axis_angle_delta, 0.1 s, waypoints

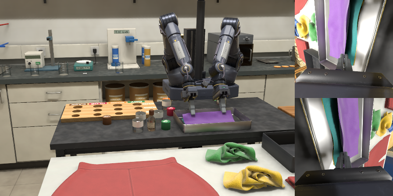R 592 -220 48, 55 -1 -83, 83 -1 55, 2. L 592 -60 50, 55 -1 -83, -83 1 -55, 2. Base. Camera 2007 -649 550, -95 14 -28, 14 99 -1

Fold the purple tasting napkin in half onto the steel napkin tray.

right position: -0.8 0.1 -1.0; rotation: -0.14 -0.99 0.01 1.2; gripper: 0.0
left position: -0.8 0.1 -1.1; rotation: -0.01 -1.00 -0.04 0.9; gripper: 0.0
base: 0.0 0.0 0.0
